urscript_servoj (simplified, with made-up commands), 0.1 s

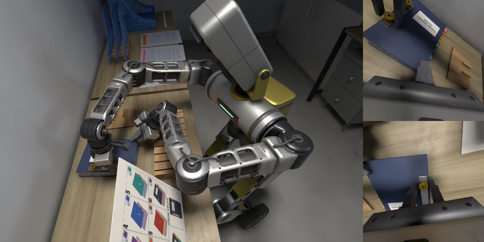R joints 101 20 -99 71 -79 89 -109, 533 -101 57, 1 -1 -100, 36 93 0, 32. L joints 92 -9 -95 96 -135 80 -71, 423 -187 52, 67 -29 -69, -16 -96 25, 0. Torso joints 241. Base. Camera 470 391 728, -29 -61 -74, -88 47 -5
right: servoj([1.7692, 0.3531, -1.7317, 1.2385, -1.3729, 1.5477, -1.9078])
right: rq_move(182)
left: servoj([1.6131, -0.1606, -1.6651, 1.6798, -2.3596, 1.3938, -1.2476])
left: rq_move(255)
set_torso([0.241])
set_base([0.000, 0.000, 0.0000])

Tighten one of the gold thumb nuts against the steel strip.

right: servoj([1.7550, 0.3533, -1.7069, 1.2303, -1.3848, 1.5646, -2.3911])
left: servoj([1.6104, -0.1593, -1.6664, 1.6778, -2.3537, 1.3907, -1.2518])
set_base([0.000, 0.000, 0.0001])
